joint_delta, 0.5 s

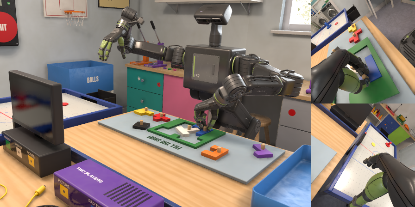R joints 104 49 -67 98 -104 98 -135, 515 -237 262, 0 0 -100, 100 0 0, 96, tips 15 -12 123, 21 106 124, 4 106 125, -13 107 122, -28 104 102. L joints 83 56 -79 78 125 -82 -68, 482 268 47, -9 -7 -99, -2 100 -7, 9, tips 15 -33 124, 23 -54 124, 6 -58 126, -10 -41 62, -22 -39 56. Torso joints 238. Base. Camera 1426 848 436, -72 -64 -27, -67 74 4

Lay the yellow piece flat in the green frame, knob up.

R497502499502499498501500 L539469507555486521594516t500506500i500489501m500491500r500500503l501500504 T502 B500500500
